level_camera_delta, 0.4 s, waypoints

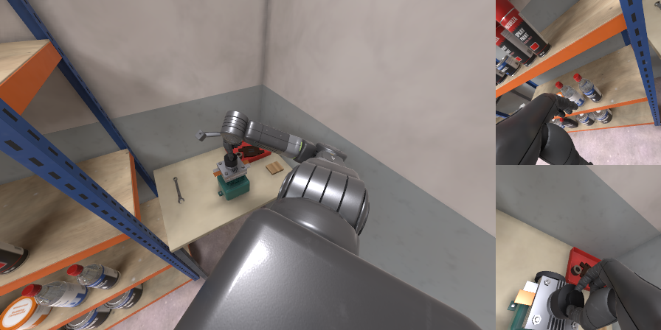R -72 472 493, 2 100 -4, -22 4 98, 10, tips 16 30 125, 16 66 124, 7 45 63, -10 42 56, -22 42 51. L -394 574 -68, 0 100 0, 80 0 -60, 96, tips 15 12 123, 21 -106 124, 4 -106 125, -13 -107 122, -28 -104 102. Base. Head -58 47. Camera 717, 0 74 68, 100 0 0

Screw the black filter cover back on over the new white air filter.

R499501501500511499490t502524492i503481494m500500501r500500500l501499501 L500500500500500500500 B500500500 E500500
